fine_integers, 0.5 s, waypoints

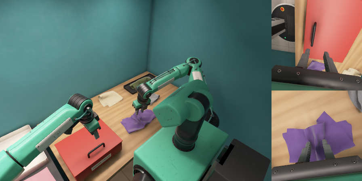R 456 -193 73, 18 -3 -98, -19 -98 0, 32. L 403 173 213, 1 -15 -99, 100 0 1, 38. Base. Camera -63 374 841, 56 -56 -61, -69 -72 3
45563,-19340,7260,30969,-3035,2789,3213,40341,17266,21341,21379,21407,-1532,3847,0,0,0

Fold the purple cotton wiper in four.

48455,-22103,10260,31176,-3060,2058,3513,40365,17298,21380,21433,21453,-1524,3847,1,-1,-1
